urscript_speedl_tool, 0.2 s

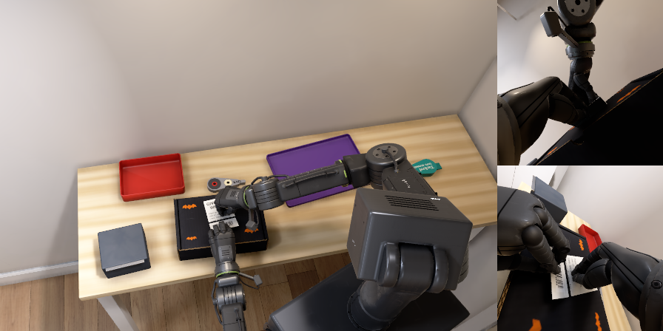R -18 1168 612, -10 99 4, -92 -11 37, 0, tips 12 37 104, 18 42 105, 3 41 105, -10 42 102, -23 44 92. L -15 1159 561, -14 53 83, 9 85 -53, 0, tips 13 -33 105, 17 -41 105, 4 -42 104, -10 -40 102, -23 -40 92. Base. Camera 2054, 4 83 55, 100 -4 0

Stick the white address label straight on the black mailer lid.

speedl(in_tool([0.000, -0.002, 0.001, 0.00, 0.00, 0.00]), a=5) # right
rq_move(255) # right
set_thumb([0.000, 0.000, 0.000]) # right
set_index([0.000, 0.000, 0.000]) # right
set_middle([0.000, 0.000, 0.000]) # right
set_ring([0.000, 0.000, 0.000]) # right
set_little([0.000, 0.000, 0.000]) # right
speedl(in_tool([-0.013, -0.001, 0.001, 0.00, 0.19, 0.12]), a=5) # left
rq_move(255) # left
set_thumb([0.000, 0.000, 0.000]) # left
set_index([0.000, 0.000, 0.000]) # left
set_middle([0.000, 0.000, 0.000]) # left
set_ring([0.000, 0.000, 0.000]) # left
set_little([0.000, 0.000, 0.000]) # left
set_base([0.000, 0.000, 0.00])
